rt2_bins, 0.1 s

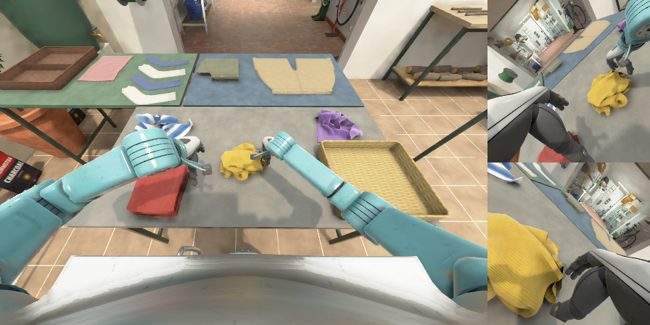R 537 -99 851, 0 0 -100, 100 2 0, 60, tips 15 9 124, 21 84 125, 4 85 126. L 385 141 1017, 0 0 -100, -100 0 0, 96, tips 15 12 123, 21 -106 124, 4 -106 125. Base. Head 0 56. Camera 114 0 1432, 56 0 -83, 0 -100 0

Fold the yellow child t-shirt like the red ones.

0 128 129 122 128 128 128 97 128 128 128 128 128 128 128 128 128 128 128 128 128 128 128 0 128 128 128 128 128 128 128 128 128 128 128 128 128 128
